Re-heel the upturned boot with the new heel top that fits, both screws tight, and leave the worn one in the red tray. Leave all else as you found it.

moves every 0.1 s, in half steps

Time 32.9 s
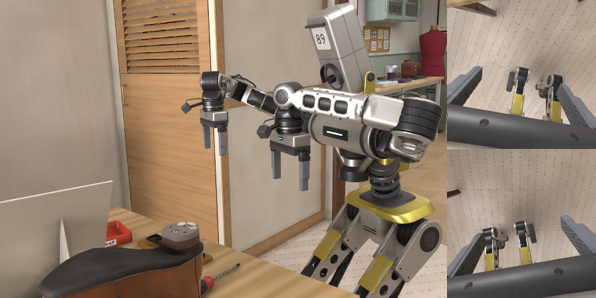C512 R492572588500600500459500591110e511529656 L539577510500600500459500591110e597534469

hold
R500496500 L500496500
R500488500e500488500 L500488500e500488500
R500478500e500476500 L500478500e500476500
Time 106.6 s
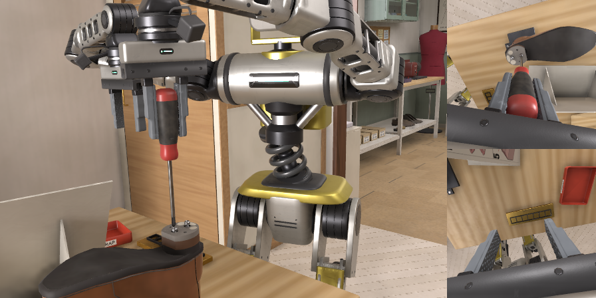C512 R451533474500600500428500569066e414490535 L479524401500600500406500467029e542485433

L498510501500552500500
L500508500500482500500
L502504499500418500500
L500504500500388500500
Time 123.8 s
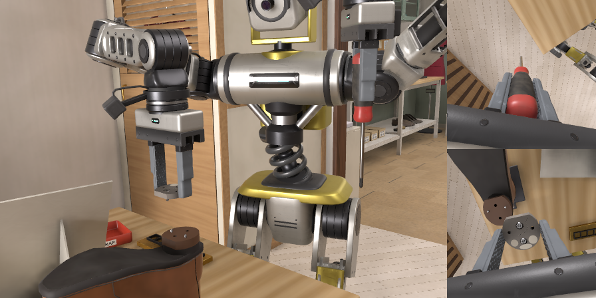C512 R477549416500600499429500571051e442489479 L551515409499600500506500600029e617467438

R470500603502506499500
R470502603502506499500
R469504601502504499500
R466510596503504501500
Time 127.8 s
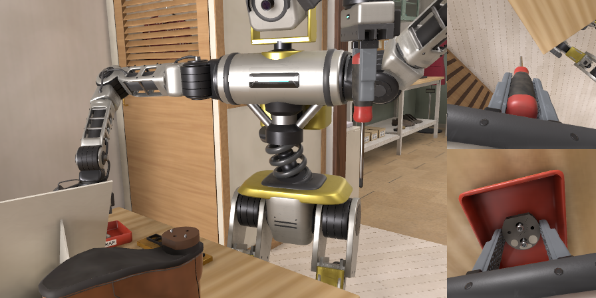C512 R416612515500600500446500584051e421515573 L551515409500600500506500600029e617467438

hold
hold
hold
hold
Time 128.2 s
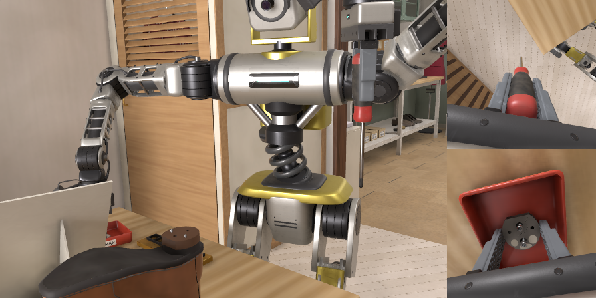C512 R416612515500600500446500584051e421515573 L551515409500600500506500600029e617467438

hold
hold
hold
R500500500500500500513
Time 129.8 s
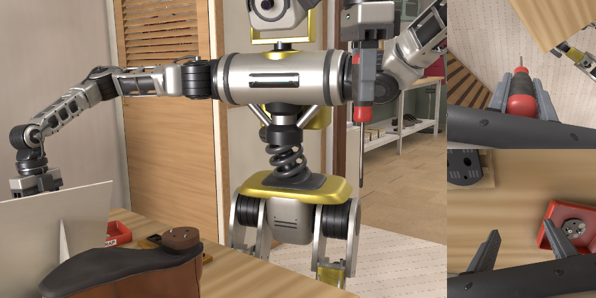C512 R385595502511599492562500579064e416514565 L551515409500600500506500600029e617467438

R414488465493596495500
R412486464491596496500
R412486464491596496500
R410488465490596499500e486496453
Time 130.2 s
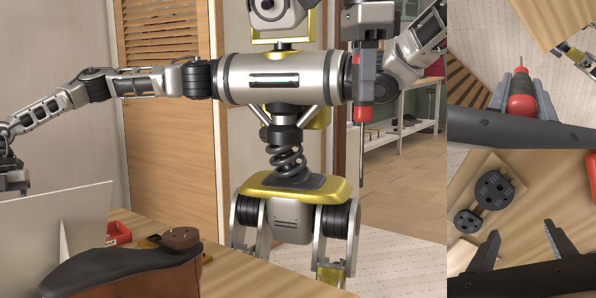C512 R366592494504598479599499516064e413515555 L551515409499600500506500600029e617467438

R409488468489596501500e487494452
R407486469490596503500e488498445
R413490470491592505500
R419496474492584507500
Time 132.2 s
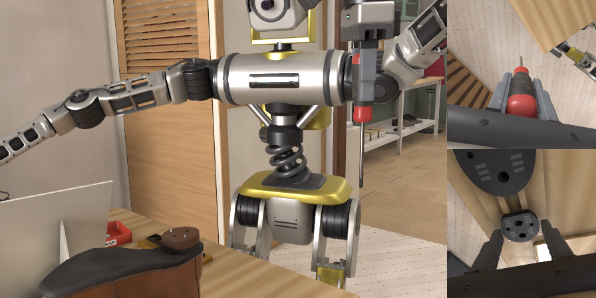C512 R341609486479595478572500431056e412527527 L551515409500600500506500600029e617467438

R498500501500500500492
hold
R500500500500500500492
hold
hold
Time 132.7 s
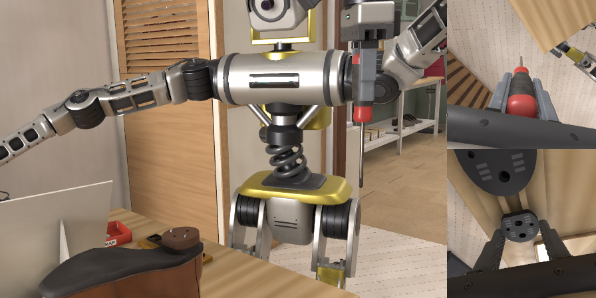C512 R341609486479595478572500431051e412527527 L551515409500600500506500600029e617467438

R502492499
R508458498500496500500
R521424497500488500500
R553424493500474500500
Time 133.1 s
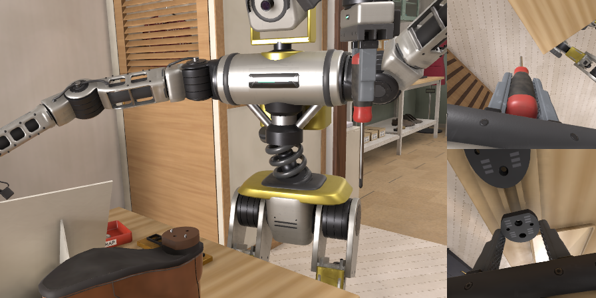C512 R343600486479595477575500434051e411520534 L551515409500600500506500600029e617467438

R584442490500460500500
R598452487501452497500
R601452485501448497500
R603452484499448498500
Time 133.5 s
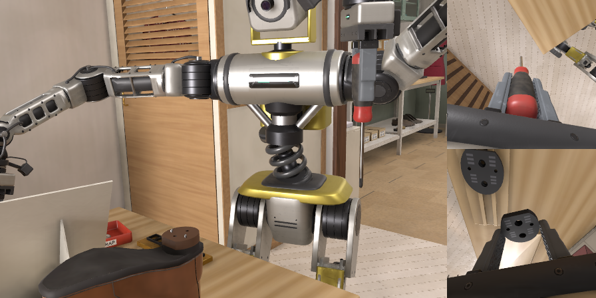C512 R363588483488595472593501462051e412513553 L551515409500600500506500600029e617467438

R604452486499448498500
R605452488501448497500
R605452488502446499500
R604452486502446499500
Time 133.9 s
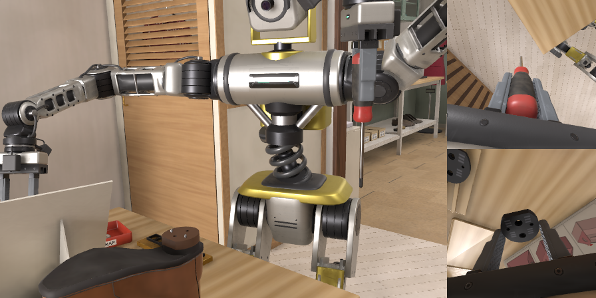C512 R383578481498595469600501495051e416513563 L551515409500600500506500600029e617467438

R604452486501448497500
R603452489501448497500
R604452491501448497500
R604452491501448497500
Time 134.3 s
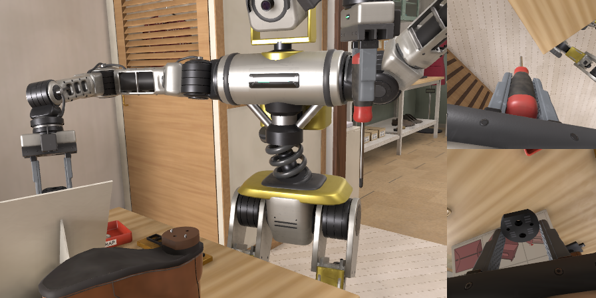C512 R408566479511595472592501538051e417513565 L551515409500600500506500600029e617467438

R603452489501446497500
R601454481501446497500
R599458473502448499500
R592462461502448499500e481468433
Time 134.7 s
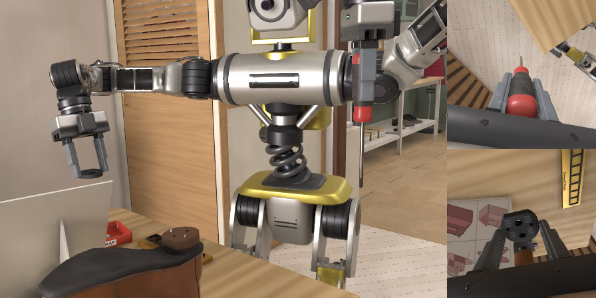C512 R430556475521595479570501571051e414511558 L551515409500600500506500600029e617467438

R587466450501448497500e481458415
R580470438499448498500e485454403
R577474428499448498500
R575474425499450498500
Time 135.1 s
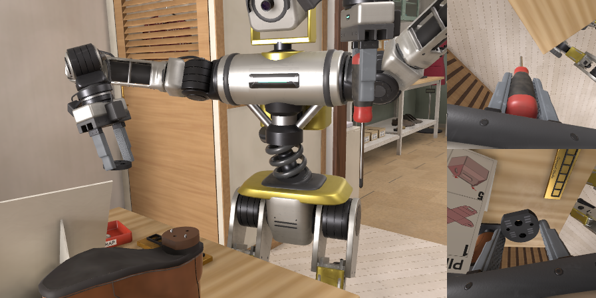C512 R448549462528595489537500593051e411501537 L551515409500600500506500600029e617467438

R575476425500450500500
R572478424500448500500
R569478423499448498500
R563486420499450498500e546482388
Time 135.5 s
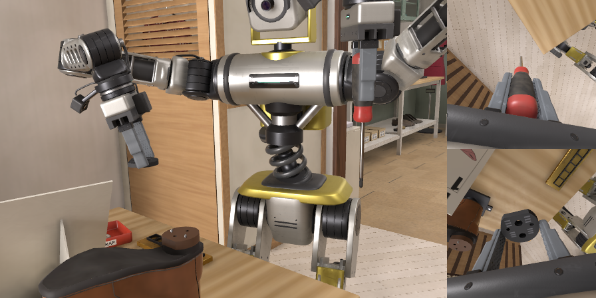C512 R465544445531595501498499600051e417496510 L551515409500600500506500600029e617467438

R557494416498450501500
R549506411498450501500
R540516407498450501500
R531524407500452500500
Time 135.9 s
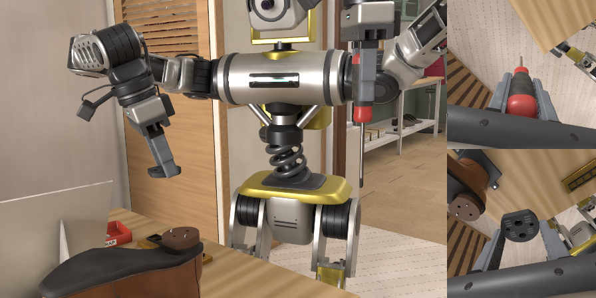C512 R476545426528595513460499592051e432496485 L551515409500600500506500600029e617467438

R525526409498454501500
R521526422497460499500
R515524439498468501500
R511524449498474501500
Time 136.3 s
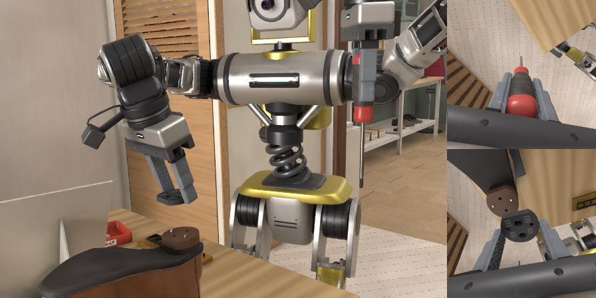C512 R481550409523595521434500575051e453501468 L551515409500600500506500600029e617467438

R508532464498482501500
R502544483
R495538496499498503500
R496518500
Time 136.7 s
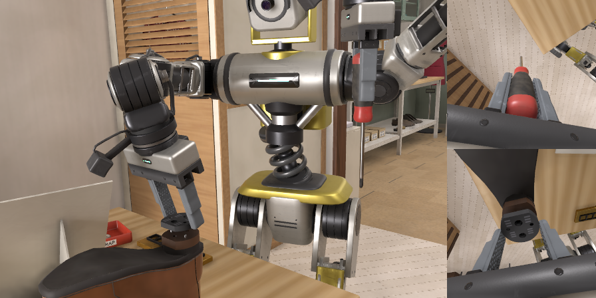C512 R483558404521595522428500569051e463506464 L551515409500600500506500600029e617467438

hold
hold
hold
hold
R500504500
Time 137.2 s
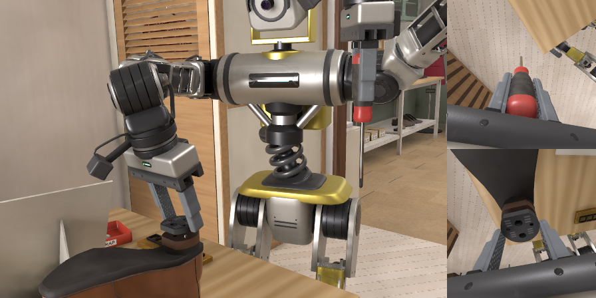C512 R483559404521595522428500569051e463507464 L551515409500600500506500600029e617467438

R500508500
R500510500
R500510500
R500508500
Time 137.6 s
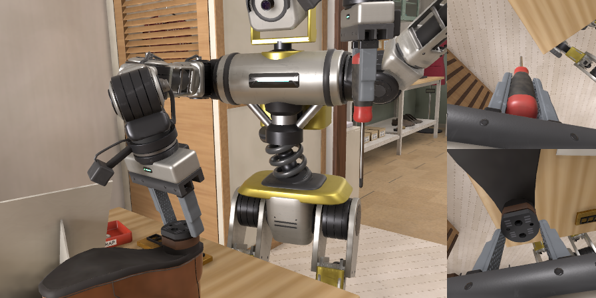C512 R483561404521595522428500569051e463508464 L551515409500600500506500600029e617467438

R500506500
hold
hold
hold
R500500500502500499513
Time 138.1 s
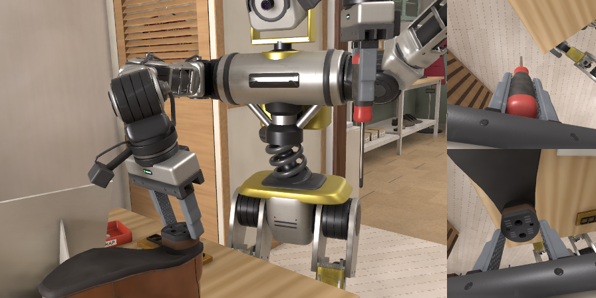C512 R483561404521595522428500569051e463508464 L551515409500600500506500600029e617467438

hold
hold
hold
R499478503
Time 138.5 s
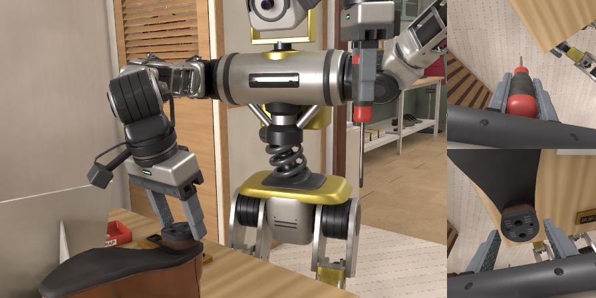C512 R483561405521595523428499569064e464508464 L551515409500600500506500600029e617467438

R499440507498500501500
R494430522498502501493
R485456543498502501500
R481482556496502502492
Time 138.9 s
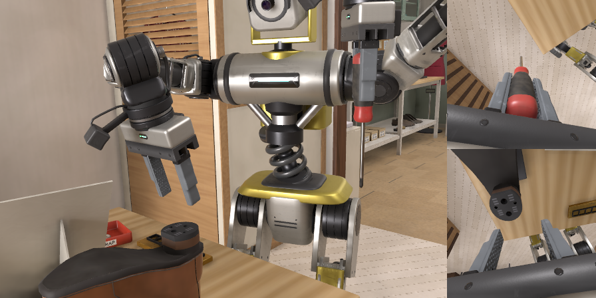C512 R480550411520596521428500570050e454501468 L551515409499600500506500600029e617467438

R477492570496504502500e409474559
R472496586497506504500e409478571
R470500599497506504493e411486579
R467502602496504505500
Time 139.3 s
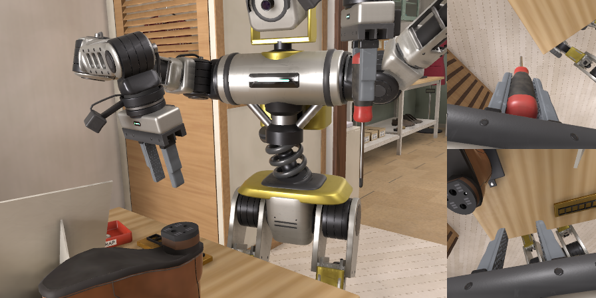C512 R474549430518597517431500573043e434497483 L551515409499600500506500600029e617467438

R465504602496504505500
R463508598497506504500
R461518595497506504500
R455528589498504505500
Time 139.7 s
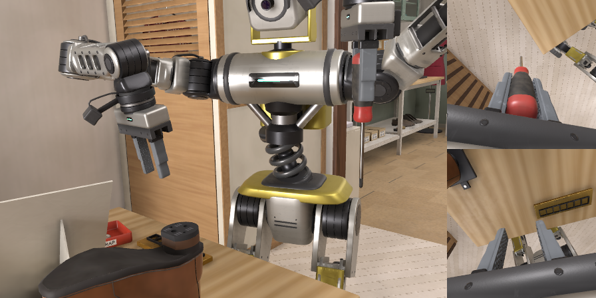C512 R466552451515598512434501575043e419497503 L551515409499600500506500600029e617467438

R450538584498504505500
R447546582496506505500e470522594
R445550578496506505500e475522600
R445550578497504506500
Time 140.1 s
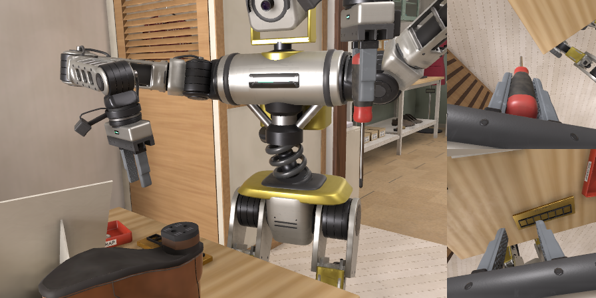C512 R454562469512599508437501578043e412502524 L551515409499600500506500600029e617467438

R445550578498504505500
R445552578498506505500
R444552576497506506500
R444550576497504506500
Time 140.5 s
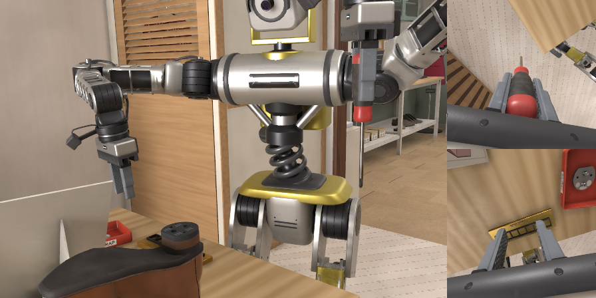C512 R441573486508600505440500580043e411510547 L551515409499600500506500600029e617467438

R445550578497504506500
R447552577497504506500
R446552576497506506500
R444550576497506506500
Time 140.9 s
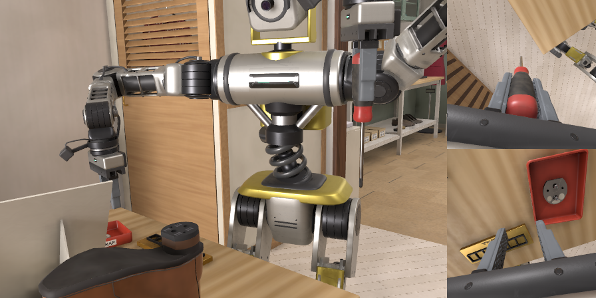C512 R429585503504600502443500582043e419515570 L551515409499600500506500600029e617467438

R446550576497504506500e550512575
R450554571498504505500e545512562
R461562553497504504500
R478574530
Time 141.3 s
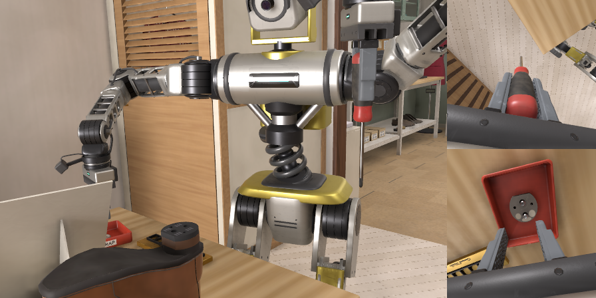C512 R419598516501600500446501584043e428516583 L551515410500600500506500600029e617467438

R492562511
R498528501
R500504500
hold
